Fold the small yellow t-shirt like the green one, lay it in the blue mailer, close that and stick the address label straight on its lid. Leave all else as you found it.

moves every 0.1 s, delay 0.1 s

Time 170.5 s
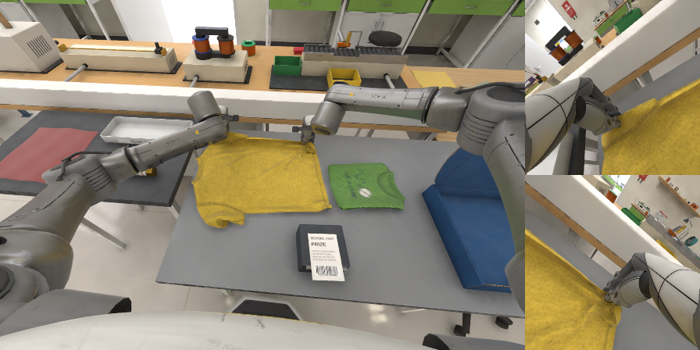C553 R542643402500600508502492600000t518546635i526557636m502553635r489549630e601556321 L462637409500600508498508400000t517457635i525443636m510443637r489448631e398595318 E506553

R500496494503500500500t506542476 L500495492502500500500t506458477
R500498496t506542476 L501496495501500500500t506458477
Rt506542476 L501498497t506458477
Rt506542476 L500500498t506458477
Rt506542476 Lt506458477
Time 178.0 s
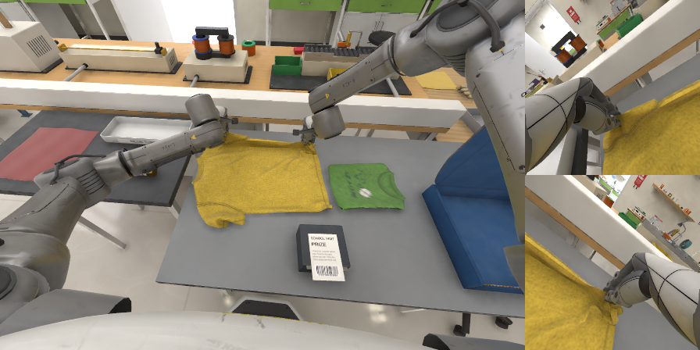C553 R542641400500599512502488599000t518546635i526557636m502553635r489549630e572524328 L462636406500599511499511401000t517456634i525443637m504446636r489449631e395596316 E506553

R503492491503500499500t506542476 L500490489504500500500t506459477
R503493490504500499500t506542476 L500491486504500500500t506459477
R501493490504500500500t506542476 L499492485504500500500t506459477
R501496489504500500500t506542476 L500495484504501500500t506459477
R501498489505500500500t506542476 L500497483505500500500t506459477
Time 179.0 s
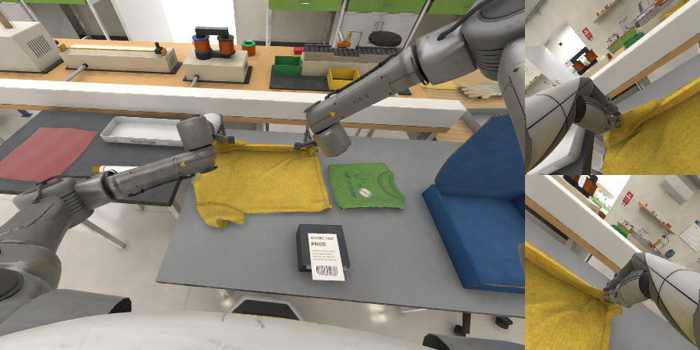C553 R543637391501596527502473596000t518546635i526557636m502553635r489549630e582523326 L462631391501596528498528404000t517456634i525443637m504446636r489449631e387601306 E506553

R500503489505500500500t506542476 L500504483505500500500t506459477
R500504489505500500500t506542476 L500506483505500500500t506459477
R499505489505500500500t506542476e499510502 L500507483505500501500t506459477
R493514483504500501500t506542476e451496510 L501508485505500500500t506459477
R497511486505500500500t506542476e396482511 L501509486505500500500t506459477
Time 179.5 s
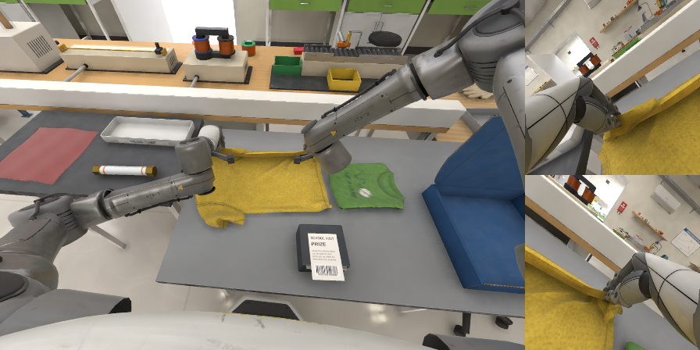C553 R542640385501593536502464593000t518546635i526557636m502553635r489549630e584527327 L461634383500593537498537407000t517456634i525443637m504446636r489449631e384606298 E506553

R503499497507501498500t506542476e399485503 L498511487505500500500t506459477
R503497498507502498500t506542476e447503500 L498512487505500500500t506459477
R503502496505502499500t506542476 L502513488506500500500t506459477
R504502497502501499500t506542476 L504513491506500500500t506459477
Rt506542476 L502509494504500500500t506459477
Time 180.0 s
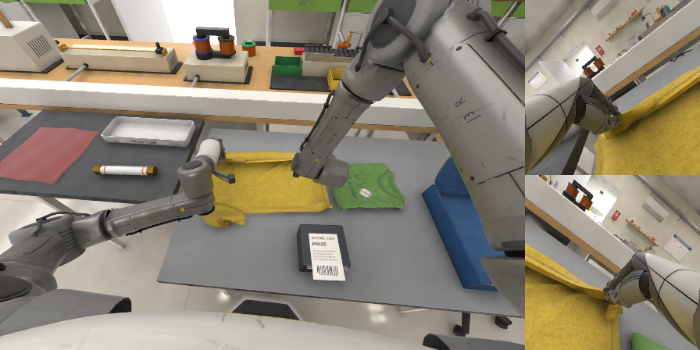C553 R543643383501590544503456590000t518546635i526557636m502553635r489549630e551524330 L462641377500589546498546411000t518456634i525442637m504446636r489449631e384613290 E506553

Rt506542476 Lt506459477
Rt506542476 L499501499t506459477
Rt506542476 Lt506459477
Rt506542476 Lt506459477
Rt506542476 Lt506459477
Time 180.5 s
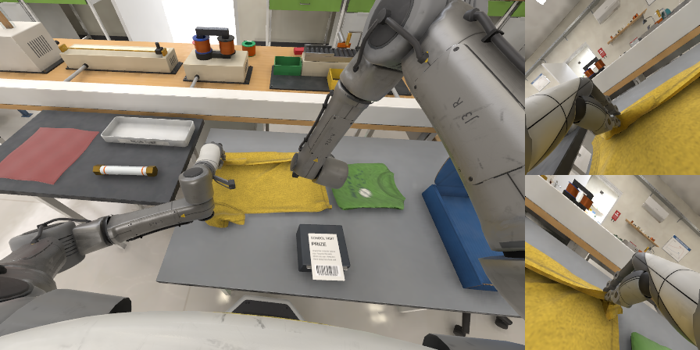C553 R542643383502590544502456590000t518546635i526557636m502553635r489549630e550525330 L462643376501588548498548412000t518456634i525442637m504446636r489449631e384615287 E506553

Rt506542476 Lt506459477
R501499499t506542476 L500498499t506459477
Rt506542476 Lt506459477
Rt506542476 Lt506459477
Rt506542476 Lt506459477
Rt506542476 Lt506459477
Rt506542476 Lt506459477
Rt506542476 Lt506459477
Rt506542476 Lt506459477
Rt506542476 Lt506459477
Rt506542476 Lt506459477
Rt506542476 Lt506459477
Rt506542476 Lt506459477
Rt506542476 Lt506459477
Rt506542476 Lt506459477
Rt506542476 Lt506459477
Rt506542476 Lt506459477
Rt506542476 Lt506459477
Rt506542476 Lt506459477
Rt506542476 Lt506459477
Rt506542476 Lt506459477
Rt506542476 Lt506459477
Rt506542476 Lt506459477
Rt506542476 Lt506459477
Rt506542476 Lt506459477
Rt506542476 Lt506459477
Rt506542476 Lt506459477
Rt506542476 Lt506459477
Rt506542476 Lt506459477
Rt506542476 Lt506459477
Rt506542476 Lt506459477
Rt506542476 Lt506459477
Rt506542476 Lt506459477
Rt506542476 Lt506459477
Rt506542476 Lt506459477
Rt506542476 Lt506459477
Rt506542476 Lt506459477
Rt506542476 Lt506459477
Rt506542476 Lt506459477
Rt506542476 Lt506459477
Rt506542476 Lt506459477
Rt506542476 Lt506459477
Rt506542476 Lt506459477
Rt506542476 Lt506459477
Rt506542476 Lt506459477
Rt506542476 Lt506459477
Rt506542476 Lt506459477
Rt506542476 Lt506459477
Rt506542476 Lt506459477
Rt506542476 Lt506459477
Rt506542476 Lt506459477
Rt506542476 Lt506459477
Rt506542476 Lt506459477
Rt506542476 Lt506459477
Rt506542476 Lt506459477
Rt506542476 Lt506459477
Rt506542476 Lt506459477
Rt506542476 Lt506459477
Rt506542476 Lt506459477
Rt506542476 Lt506459477
Rt506542476 Lt506459477
Rt506542476 Lt506459477
Rt506542476 Lt506459477
Rt506542476 Lt506459477
Rt506542476 Lt506459477
Rt506542476 Lt506459477
Rt506542476 Lt506459477
Rt506542476 Lt506459477
Rt506542476 Lt506459477
Rt506542476 Lt506459477
Rt506542476 Lt506459477
Rt506542476 Lt506459477
Rt506542476 Lt506459477
Rt506542476 Lt506459477
Rt506542476 Lt506459477
Rt506542476 Lt506459477
Rt506542476 Lt506459477
Rt506542476 Lt506459477
Rt506542476 Lt506459477
Rt506542476 Lt506459477
Rt506542476 Lt506459477
Rt506542476 Lt506459477
Rt506542476 Lt506459477
Rt506542476 Lt506459477
Rt506542476 Lt506459477
Rt506542476 Lt506459477
Rt506542476 Lt506459477
Rt506542476 Lt506459477
Rt506542476 Lt506459477
Rt506542476 Lt506459477
Rt506542476 Lt506459477
Rt506542476 Lt506459477
Rt506542476 Lt506459477
Rt506542476 Lt506459477
Rt506542476 Lt506459477
Rt506542476 Lt506459477
Rt506542476 Lt506459477
Rt506542476 Lt506459477
Rt506542476 Lt506459477
Rt506542476 Lt506459477
Rt506542476 Lt506459477
Rt506542476 Lt506459477
Rt506542476 Lt506459477
Rt506542476 Lt506459477
Rt506542476 Lt506459477
Rt506542476 Lt506459477
Rt506542476 Lt506459477
Rt506542476 Lt506459477
Rt506542476 Lt506459477
Rt506542476 Lt506459477
Rt506542476 Lt506459477
Rt506542476 Lt506459477
Rt506542476 Lt506459477
Rt506542476 Lt506459477
Rt506542476 Lt506459477
Rt506542476 Lt506459477
Rt506542476 Lt506459477
Rt506542476 Lt506459477
R501500499499500500500t506542476 L501499499t506459477
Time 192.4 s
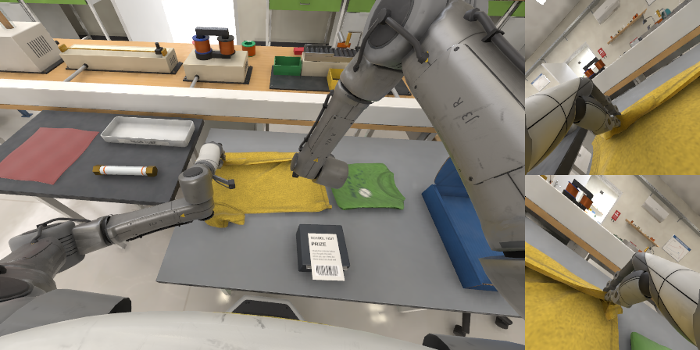C553 R542643383502590544502456590000t518546635i526557636m502553635r489549630e550525330 L462642376501588548498548412000t517456634i525443637m504446636r489449631e384615287 E506553

R501502499497500501500t506542476e507502501 L501501499t506459477
R502504499495501501500t506542476e514500501 L501503498t506459477
R502506498493501501500t506542476e519501501 L502505498t506459477
R501507498492500501500t506542476e521499500 L502506498t506459477
R501507499491500501500t506542476e521500500 L502506497499500500500t506459477
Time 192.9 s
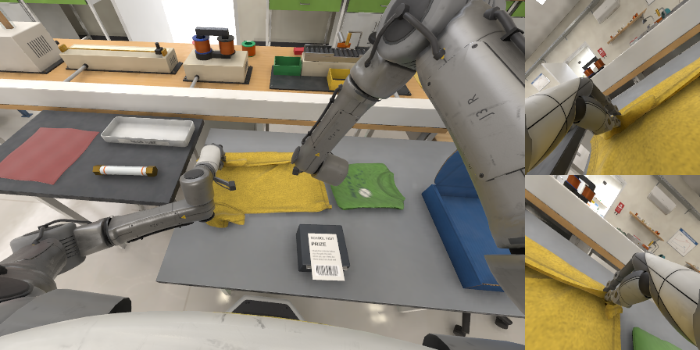C553 R543645382502593536504464593000t518546635i526557636m502553635r489549630e556524330 L462644376500588548498548412000t517456634i525443637m504446636r489449631e384615286 E506553

R500506499491501501500t506542476e518501500 L501506497t506459477
R500504499493501501500t506542476e513501500 L501504498t506459477
R501502498t506542476e508502500 L501503498t506459477
R501500499t506542476 Lt506459477
Rt506542476 Lt506459477
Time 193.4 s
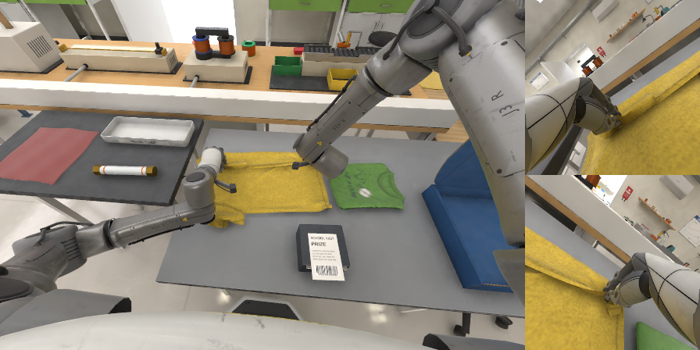C553 R543648381501597525505475597000t518546635i526557637m502553635r489549630e563524330 L462647375501588547499547412000t517456634i525443637m504446636r489449631e384616285 E506553

Rt506542476 Lt506459477
R501499499499500500500t506542476 Lt506459477
Rt506542476 Lt506459477
Rt506542476 Lt506459477
Rt506542476 Lt506459477
Rt506542476 Lt506459477
Rt506542476 L500499499t506459477
Rt506542476 Lt506459477
Rt506542476 Lt506459477
Rt506542476 Lt506459477
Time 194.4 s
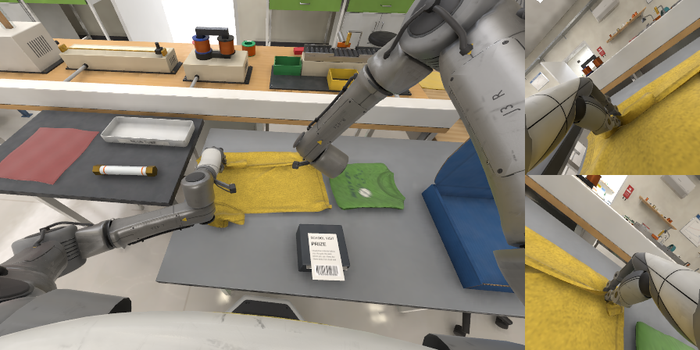C553 R543648381501597524505476597000t518546635i526557637m502553635r489549630e563524330 L462647375500588547499547412000t517456634i525443637m504446636r489449631e384616285 E506553

Rt506542476 Lt506459477
Rt506542476 Lt506459477
Rt506542476 Lt506459477
Rt506540477i493474487r500503501 Lt505460477i494526487m501513492
R501499498t503526487i496486494m503496497r500505500e505502500 L501498498t503474487i497514493m501504495r500493501
R501498497t499498497i499505498m504512500r500517502e509502500 L501497497t499501497i499493499m502488498r500482501
R501497497499500500500t497480499i500518499m503522501r499524503e509502500 L501497497t497518500i500482499m500480499r500478500
R500496497t496476500i500520500m502521501r500523501e511500499 L501497498t496523501i499482499m501481500r500485499
R500497497t496478501i499517499m502516500r500513499e511501499 L500497498t496521501i499484499m500485500r500490499
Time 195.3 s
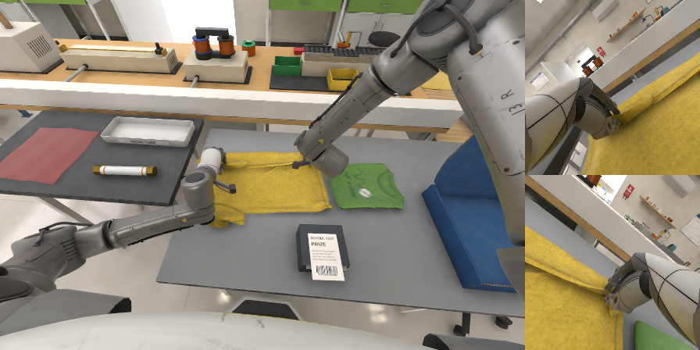C553 R542648381501597523505477597014t517538633i526567635m506568635r488568633e566524329 L462647374500588547499547412015t516463633i525432636m506431635r489430632e384616285 E506553

R501497497499500500500t499492501i499506500m501505500r501506499e509501499 L500496497500501499500t499508500i499495500m500495500r500495500
R501497497t500499500i499500499e509501499 L501496497t500501500
R500497497499500501500r500501500e510501499 L501497497
R500497497499500501500t500501500e510501499 L501497497t500499500
Re508501499 L501497497t500499500
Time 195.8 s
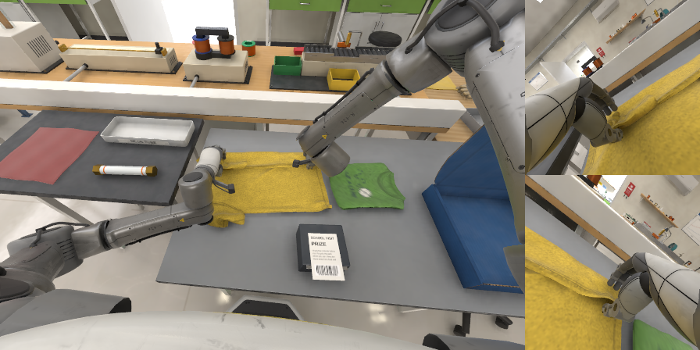C553 R542646380501598522505478597037t514524634i525577635m507577635r489577632e572524329 L462645373502588547498547412037t514476634i524423636m506423635r489423632e383616284 E506553

R501499498
R501498499
hold
hold
R501495498498500500500e504497499 L501495498498500500500
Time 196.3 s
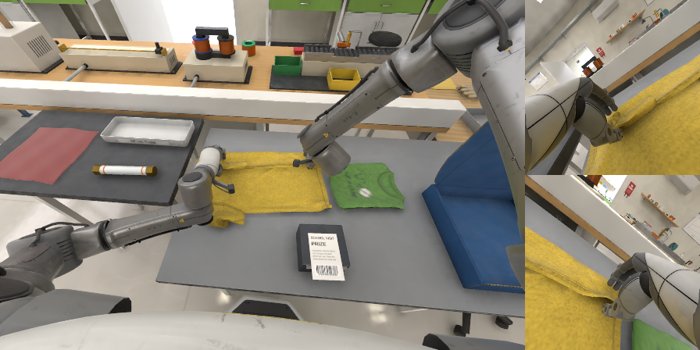C553 R542646379501598521505479598037t514524634i525577635m507577635r489577631e574524328 L462645373502588547498547412036t514475634i524423636m506423635r489423632e383616284 E506553

R500489497497500500500e508492497 L502490496495500501500
R500484494496499500500e513486494 L504484493493499501500
R501480492494498500500e515484492 L504480491491499501500
R501477490493498500500e515480491 L503478490490500501500e500486519
R501476489492498500500e513479490 L502477490489500501500
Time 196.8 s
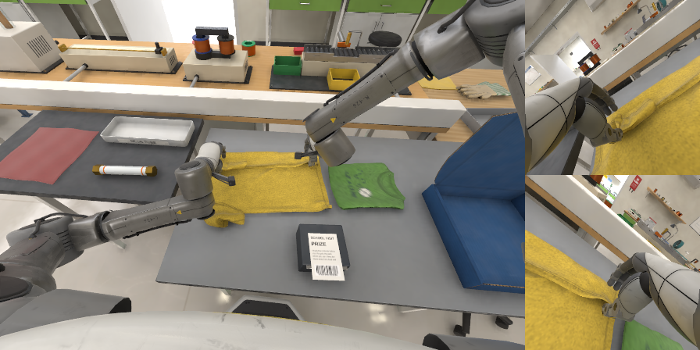C553 R542638377501599514503486599037t514524634i525577635m507577635r489577631e579518326 L463638370501593536499536407036t514475634i524423636m506423635r489423632e383613289 E506553

R501476487493497500500e515480489 L501477488489502501500
R501477485494496500500e517482488 L500478487489504501500
R501478483494496500500e516484488 L498478488490505501500
R501480482494496500500e512483488 L497479488491505501500
R501481481495495500500e512484488 L495479487491505501500
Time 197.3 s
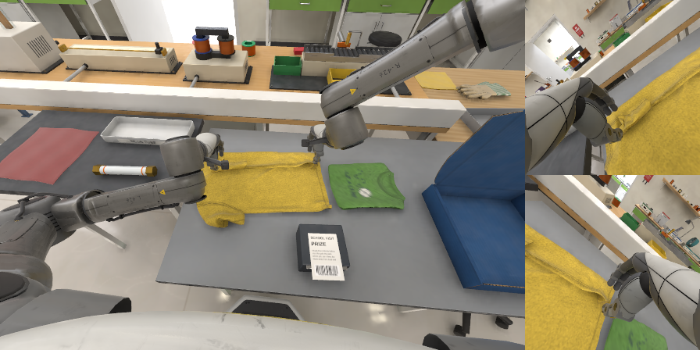C553 R542626369501600502497498600037t514524634i525577635m507577635r489577631e588507319 L462627363501598518492518402036t514475634i524423636m506423635r489423632e380603297 E506553

R501482479495495500500e514487488 L494480486491505501500
R502483479496496500500 L494483487491505501500
R502486480496497500500 L494485489492505501500
R502490484496497500500e505491492 L495488491494504501500
R501494488e508497495 L496492493496503501500
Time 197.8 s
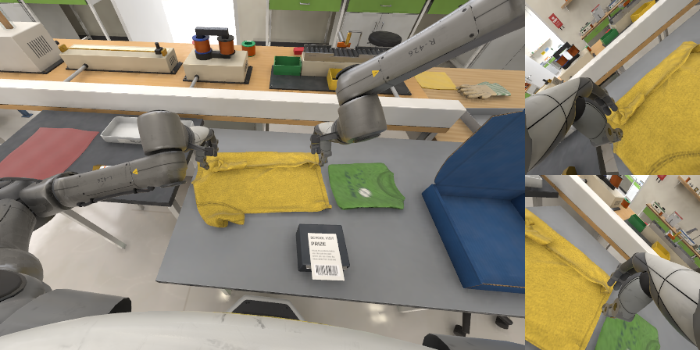C553 R543618358501600495489505599037t514524634i525577635m507577635r489577631e594499313 L459618356500600502483502402036t514475634i524423636m506423635r489423632e374593299 E506553

R501496493 L498495497
hold
L500499499
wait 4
R500500499
hold
hold
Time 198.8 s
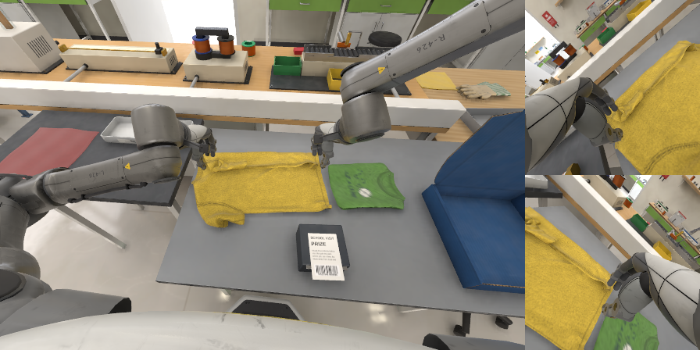C553 R543617356501600493488507599037t514524634i525577635m507577635r489577631e596498311 L458617355499600500481500402036t514475634i524423636m506423635r489423632e373590300 E506553

hold
B496500500
B483500500
B469500500
B462500500
B465499500
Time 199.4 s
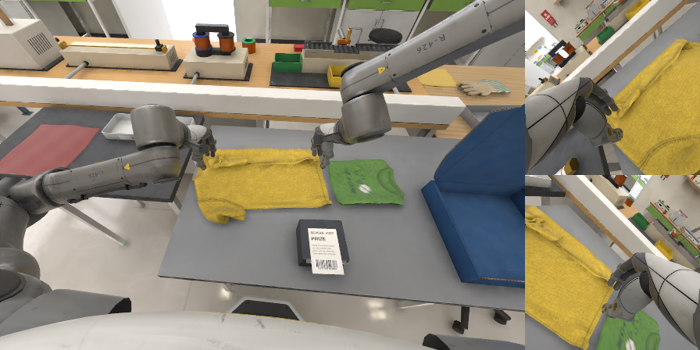C553 R543617355501600493488508599037t514524634i525577635m507577635r489577631e596497308 L458617353499600499481499402036t514475634i524423636m506423635r489423632e372589297 E506553

B477499500
hold
hold
hold
hold
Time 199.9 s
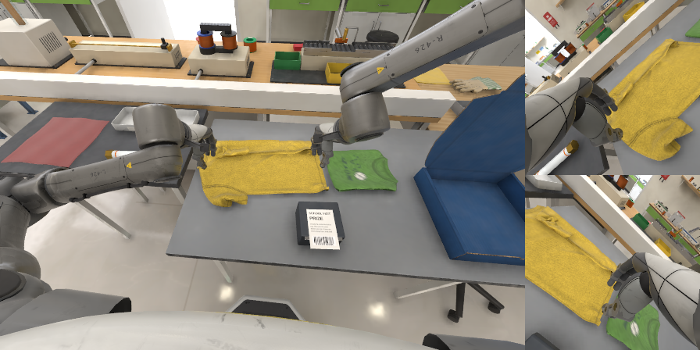C553 R543617357501600493488507599037t514524634i525577635m507577635r489577631e596498312 L458617356499600500481500402036t514475634i524423636m506423635r489423632e373590300 E506553

hold
R500497494500499500500
hold
hold
hold
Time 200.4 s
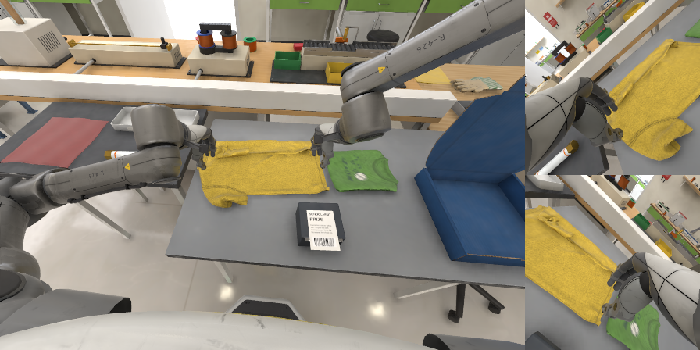C553 R543617356501600493488507599037t514524634i525577635m507577635r489577631e596498312 L458616355499600500481500402036t514475634i524423636m506423635r489423632e373590300 E506553

hold
R501500496i500501500r500499500 L502501494500499500500t500501500i501499500m500499500r500499500
R501503495501501500500t500506499i500498500m500498499 L503504490500498500500
R502508494502501500500t500501500i500500501m500499500 L505508486500497500500
R503511492502502500500t500504500i500499500m500498500 L507512484500496500500
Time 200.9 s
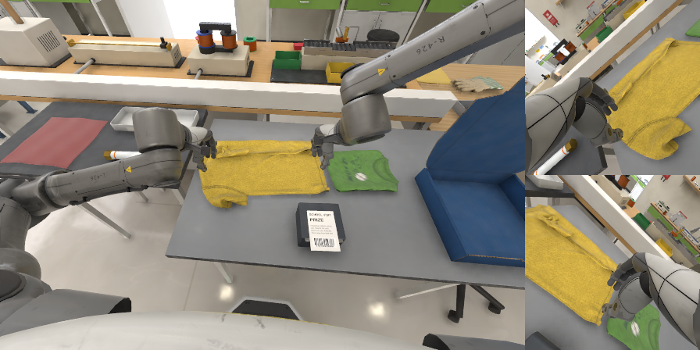C553 R543618355501600493488507599036t514525634i525577635m507577635r489577631e597499311 L458618353499600500482500402037t514476634i525422636m506422635r489422632e373591299 E506553

R503513491502502501500t500498500i500499500m500500501 L508515482501496500500e519539488
R502514491502502501500 L508516481501495500500e532561476
R502516490502502500500 L506518481500494500500e530553475
R501517491503502500500 L505519483500494501500e519531482
R501519493503502500500m500500499 L504519486500495501500
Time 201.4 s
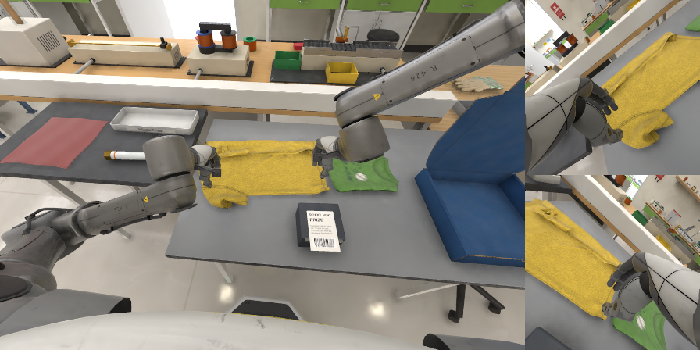C553 R544625351500600497492503600034t515526634i525575635m507576636r489576631e600507314 L462626344501600500491500400038t514476634i525422636m506422635r489422632e383612290 E506553

R501519494502502501500 L504519488500496500500
R500520494501503501500 L503520490500497500500
R500521494501503500500 L501521492
R499522495501503500500 L501521493
R499523496501503500500 L501522493
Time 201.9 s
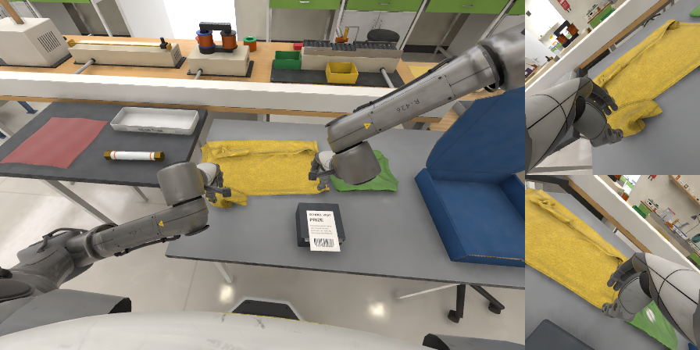C553 R544637348500600500496500600034t514526634i525575635m507576635r489576631e601519318 L463637338500600500498500400038t514476634i525422636m506422635r489422632e386620282 E506553

R500523497500502500500e493522508 L501520495
R500521497500502500500 L500518496
R500516497 L500515497e498501494
R499511498500501500500 L500510498e498499497
R500506499500501500500
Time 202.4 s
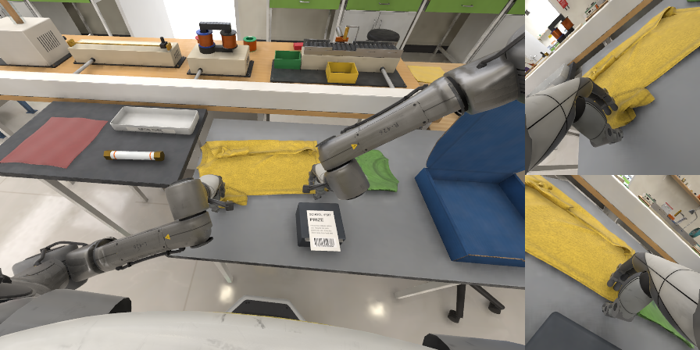C553 R544648347500600500501500600034t514526634i525575635m507576635r489576631e599530322 L464648336500600500498500400038t514476634i525422636m506422635r489422632e385622276 E506553

L500501499
hold
hold
Rt500499500i500501500m500501500r500501500 Lt500499500i500501500m500501500r500501500
R500500499 L500500499t500496499i499503499r500504500
L500501499t500499500i500501500r500501500
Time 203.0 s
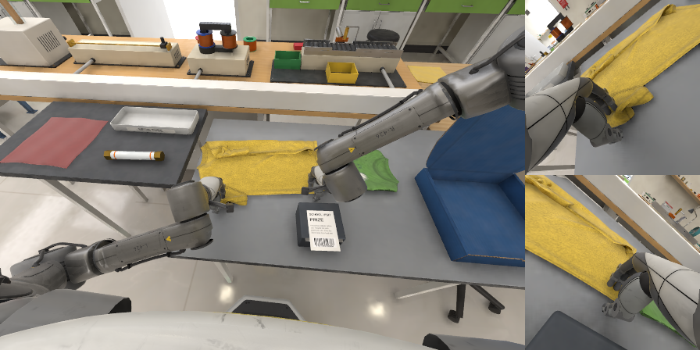C553 R544650347500600500501500600035t514525634i525576635m507576635r489577631e598532323 L464649336500600500498500400037t514476634i525422636m506423635r489423632e385622275 E506553

R500501499 L501502499
Rt500501500i500499500m500499500r500498500 L501502499i500500501m500501500r500501500
R501500500t500503500r500496500 L500501500m500499500r500503500
R501499501t501514497i500493498m500497499r500495500 L500500502t501491499i499505499m500502500r500505500
R500499502t500502500i500498500m500498500r500498500 L500500503t500499500i500502499m500501500r500502500
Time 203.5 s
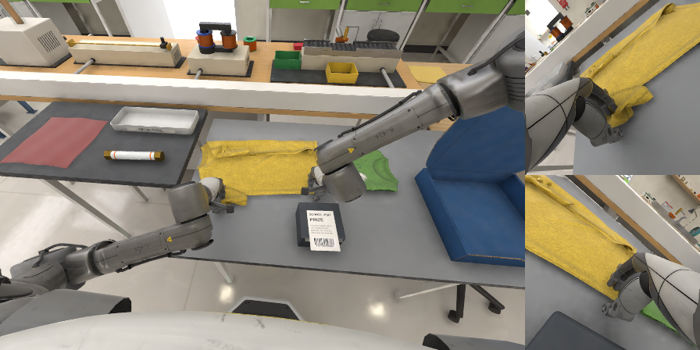C553 R544650348500600500501500600033t515526634i525575635m507576635r489575631e598532323 L464650336500600500498500400035t514475634i525424636m506423635r489426632e385622275 E506553

R500499503t500502501i500497501m500496501r500496500 L500500503t500497500i500505500m500504500r500503500
R500499502t500498502i500499501m500497501r500496500 L500500503t500498501m500504501r500503500
R500499502t500502501i500496500m500496500r500495500 L501500503m500505501r500505500
R500500503t501504500i500494500m500495500r500496500 L501501502t501496500i500504500m500504500r500504500
R500500503t501505500m500495500r500495500 L500501502t501495500i500504500m500505500r500505500
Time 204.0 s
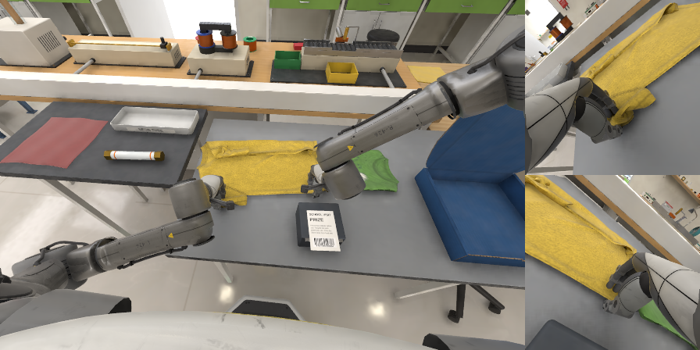C553 R544650349500600500501500600023t515532634i525570635m507571635r489568631e598532323 L464650339500600500498500400022t515469635i525431635m506430635r489432632e385622276 E506553

R501499502t501505500i500495500m500495500r500496500 L500501503t501495500i500504500m500505500r500504500
R500499502t501504500i500495500m500495500r500495500 L500501503t501496500i500504500r500505500
R500501502t501504500i500495500m500495500r500494500 L500501502t501495500i500504500m500504500r500506500
R500502502t501504500i500495500m500495500 L500502502t501495500i500503501m500504501r500506500
R500502501t501504500i500495500m500495500r500494500 L500501501t501495500i500503501m500504501r500506499
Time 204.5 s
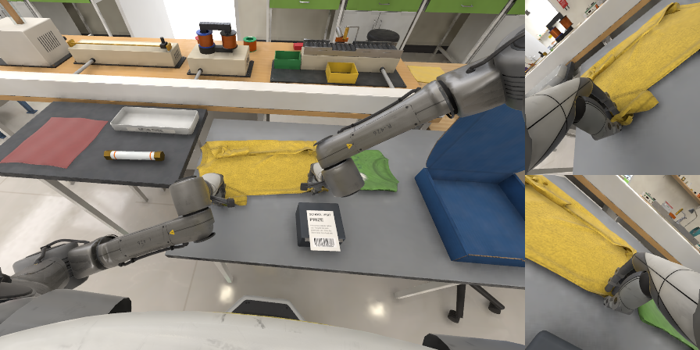C553 R544651351500600500501500600008t516538634i525561636m507562635r489561632e598532323 L464651340500600500498500400008t516463635i524439635m506437635r489439632e385622277 E506553

Rt501504500i500495500m500495500r500494500 Lt501495500i500503501m500504501r500506499
Rt501504500i500495500m500495500r500494500 L500502499t501495500i501505500m500505500r500506500
Rt501505500i500494499m500495500r500495500 Lt501494500i500506500m500505500
Rt501506500i500494499m500495500 Lt501493499i500506499m500505500r500503500
Rt501507500m500495500 Lt501496499i500506499m500506500
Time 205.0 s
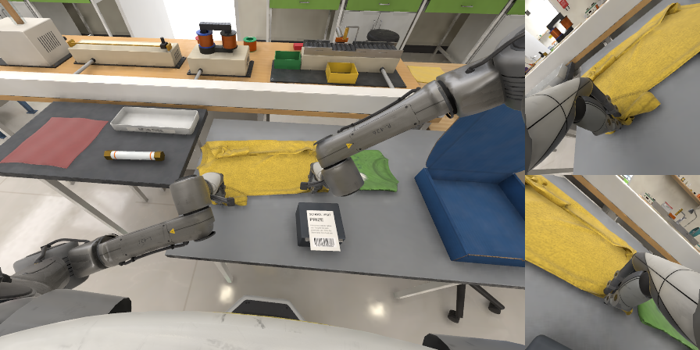C553 R544651352500600500501500600000t517541635i525555636m507556636r489553632e598532323 L464650341500600501498501400000t517460636i525444636m506443636r489447632e386622278 E506553

Rt502515495i498492497m499496498 Lt502488497i499506498m500503499
Rt504532486i495484493m499491495 Lt504471489i496514494m500506496
Rt506545476i493479489m498486493 L500502499t506456479i494520490m499510493
R501500499t506545475i493480489m499485493 L500499499t507451474i493524488m499512493
R501498499t506543475 L500496499t507452474
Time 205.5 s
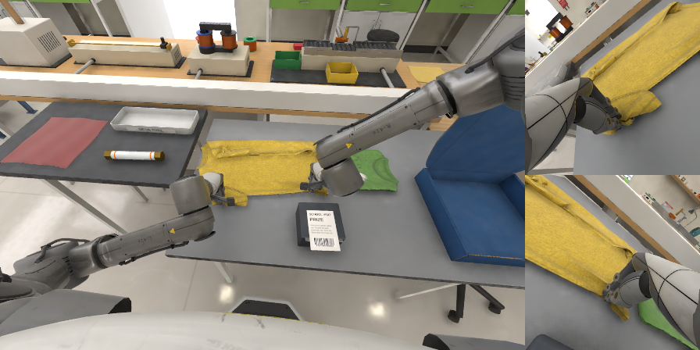C553 R544651352500600500501500600000t518545635i526549634m509553635r489552632e597532323 L464650341500600500498500400000t517459636i525445636m505447634r489448631e386622278 E506553

R501496499t506543476m496487493 L500491500t507454474
R500493500t506540476m499487492 L500487501500499500500t507454474
R501491500t505540477 L500485502499499500500t506455475
R501490501t505539477i491476487 L500484503t506455475
R501491502499501500500t505538477m499495497 L500484505499500501500t506455475
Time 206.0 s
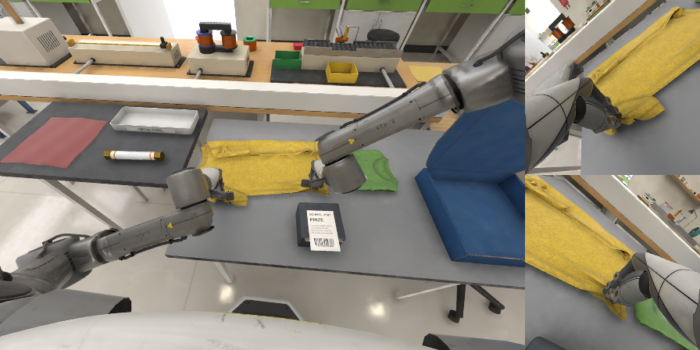C553 R544647352500600500501500600000t519551634i527554636m506544631r489552632e598530322 L463645342500600499499499400000t517457636i526445636m504448634r489449631e386621280 E506553

R501491503t505537478 L500485506t506455475
R501491504499500500500t505536478 L500486508499500500500t506455475
R500492505498500500500t505536478m499498499 L500486509498500500500t506455475
R500492505498500500500t499495501i498500499m501512505r500504500 L500487510497500500500t506455475
R501493505497500500500 L500488511497500500500t506455475e502490517
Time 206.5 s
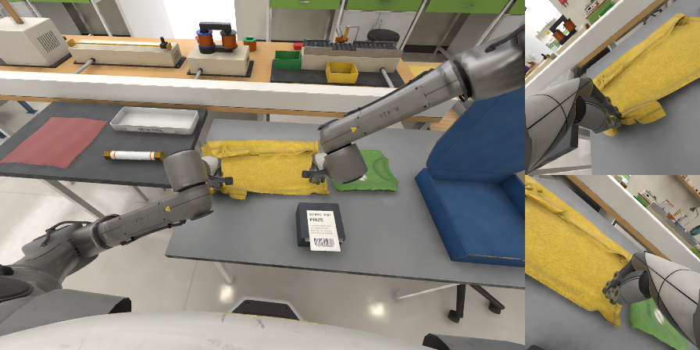C553 R544643354500600497502503600000t519551633i527555636m506543630r489552632e598525321 L463637346500600497499497400000t517457636i526445636m504448634r489449631e388618287 E506553

R502494506497500500500 L501489512498500500500t506455475
R501494507497500500500t500502499i497492497m500509504 L500490513498500500500t506455475
R501494506497500500500t501512495i496489496m500504502 L500491512497500500500t506455475
R500494507497500500500t502507497i497491497m500504502 L500491513497500500500t506455475
R500495508497500500500t500502499i498494498m500506503 L500493514498500500500t506455475
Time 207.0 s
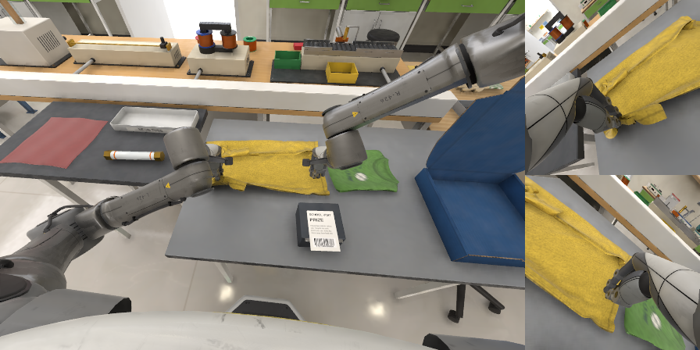C553 R544640358500600492502508600000t519550633i526558636m506548632r489556632e596520321 L463632353500600491499491400000t517457636i526445636m504449634r489449631e389614295 E506553

R501497507t500497500i499496499 L500494515498500500500t506455475
R501498507498500500500 L501496515497500500500t506455475
R501498508497500500500t500499499i499496499m500506503 L501496515498500500500t506455475
R501498508497500500500 L500497515498500500500t506455475
R500498508497500500500i500497499 L500498515498500500500t506455475
